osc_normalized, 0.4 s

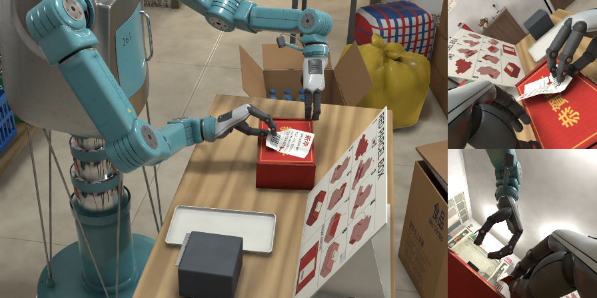R 487 -27 99, 88 10 -45, 45 5 89, 0, tips 15 41 124, 21 52 125, 4 52 125. L 574 47 123, 0 2 -100, -22 98 2, 26, tips 16 -26 125, 21 -68 125, 4 -67 125. Base. Camera 660 -1488 1020, -16 82 -55, 98 20 0

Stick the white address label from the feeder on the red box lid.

[-0.015, -0.001, -0.041, -0.003, 0.014, 0.001, 1.00, 0.000, 0.000, 0.000, 0.000, 0.000, 0.000, 0.000, 0.000, 0.000, 0.000, 0.000, 0.000, 0.000, 0.000, 0.000, 0.45, 0.000, 0.000, 0.000, 0.000, 0.000, 0.000, 0.000, 0.000, 0.000, 0.000, 0.000, 0.000]
